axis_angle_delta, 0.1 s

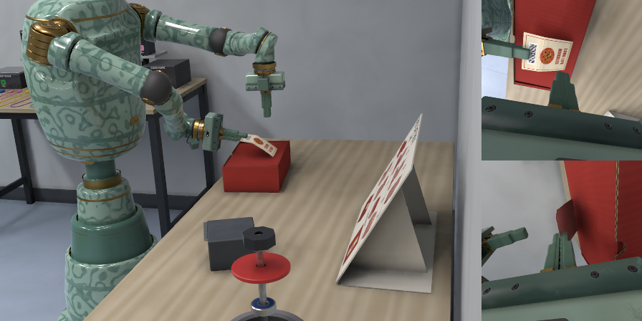R 480 68 134, 98 13 -18, -18 -1 -98, 0. L 559 76 210, 0 0 -100, 99 15 0, 0. Base. Camera 1155 -1720 686, -34 89 -31, 94 34 -7

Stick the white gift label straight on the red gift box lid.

right position: 0.0 0.1 0.0; rotation: -0.50 0.00 0.87 0.6
left position: 0.0 0.0 0.0
base: 0.0 0.0 0.0
